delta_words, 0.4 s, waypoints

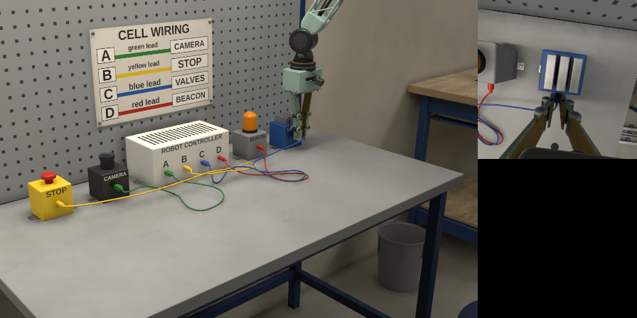R 226 648 2060, 0 100 -1, 76 0 65, 14. Base. Camera 711, 0 34 94, 100 0 0

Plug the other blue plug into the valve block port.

R left 9 away 12 ccw 1 close 14 B500500500
